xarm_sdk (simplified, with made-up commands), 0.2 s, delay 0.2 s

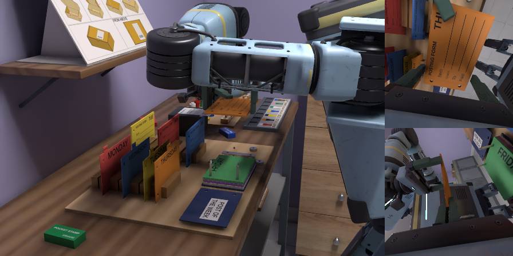R 369 -93 1049, -66 75 0, 0 0 -100, 4. L 337 18 1059, 0 0 -100, -100 -1 0, 110. Base. Camera 73 1080 1357, 31 -90 -31, -95 -32 0
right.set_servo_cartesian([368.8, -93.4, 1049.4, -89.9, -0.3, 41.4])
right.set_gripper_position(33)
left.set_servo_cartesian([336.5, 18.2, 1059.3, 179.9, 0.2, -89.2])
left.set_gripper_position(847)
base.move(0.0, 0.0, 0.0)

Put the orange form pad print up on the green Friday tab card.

right.set_servo_cartesian([368.8, -93.4, 1049.6, -89.8, -0.3, 41.4])
right.set_gripper_position(0)
left.set_servo_cartesian([336.5, 18.1, 1055.3, 179.9, 0.1, -89.2])
left.set_gripper_position(723)
base.move(0.0, -0.1, 0.0)
